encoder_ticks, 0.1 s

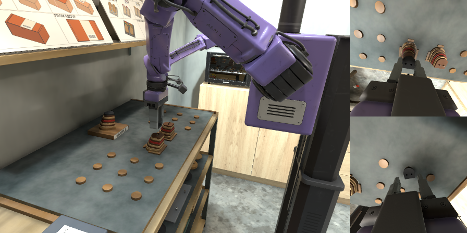R joints 107 42 54 93 -56 -77 37, 535 -225 65, 0 0 -100, 49 -87 0, 47. L joints 131 18 42 114 -43 -59 83, 425 80 115, 0 0 -100, 0 -100 0, 33. Torso joints 741. Base. Camera 120 809 443, 29 -89 -36, -95 -32 4
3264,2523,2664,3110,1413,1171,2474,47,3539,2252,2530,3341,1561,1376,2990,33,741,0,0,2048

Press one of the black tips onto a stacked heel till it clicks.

3264,2523,2664,3110,1413,1171,2474,47,3527,2239,2516,3354,1531,1412,3002,23,741,0,0,2048
